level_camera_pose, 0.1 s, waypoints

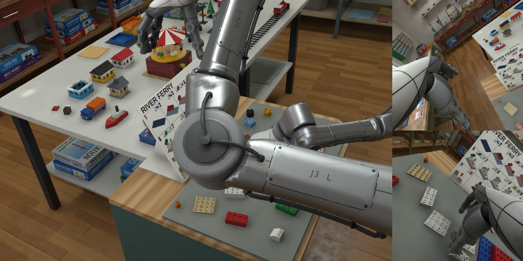R 149 883 962, 1 100 1, -91 0 41, 31, tips 14 18 123, 16 84 125, 7 47 80, -11 43 71. L -65 358 765, 0 100 0, 91 0 -42, 104, tips 9 10 133, 25 -112 135, 6 -113 135, -11 -113 131. Base. Camera 957, -4 60 80, 100 6 0
R537721490501600501409500541031t500500500i500500500m500500500r500500500 L484590441500600500591500458104t500500500i500500500m500500500r500500500 B500500500

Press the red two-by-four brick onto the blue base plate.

R525721464500600501409500542031i500499500m500500499
